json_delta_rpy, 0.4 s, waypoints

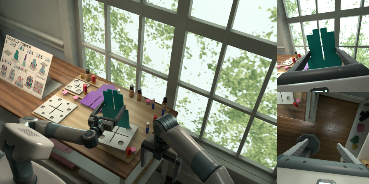R 429 -296 326, 0 0 -100, 0 -100 0, 128. L 735 126 236, 99 16 0, 16 -98 10, 111. Base. Camera -300 -569 1372, 68 36 -64, 50 -86 5

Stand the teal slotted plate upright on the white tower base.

{"right": {"position": {"x": 4.7, "y": 1.4, "z": -1.4}, "rotation": {"roll": -0.1, "pitch": 0.1, "yaw": 0.0}}, "left": {"position": {"x": 4.3, "y": 1.3, "z": -3.0}, "rotation": {"roll": 0.4, "pitch": 0.2, "yaw": 0.0}, "grip": 0.78}, "base": {"forward": -10.5, "left": -2.1, "turn_left": 0.0}}
